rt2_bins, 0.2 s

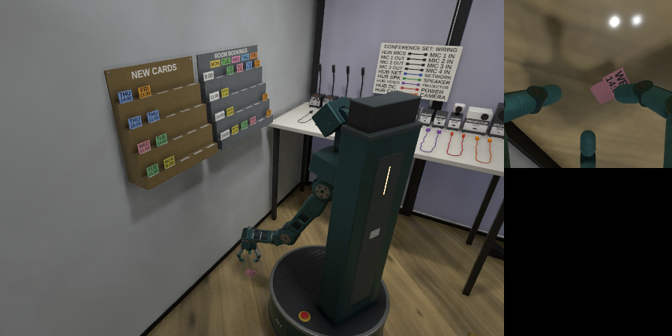R 477 152 77, 0 0 -100, -84 54 1, 63, tips 0 -40 146, 34 20 146, -34 20 146. Base. Camera -702 770 1367, 78 -42 -46, -48 -88 -1

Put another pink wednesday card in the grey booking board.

0 128 128 128 128 128 128 147 128 128 128 128 128 128 128 128 128 94 128 128
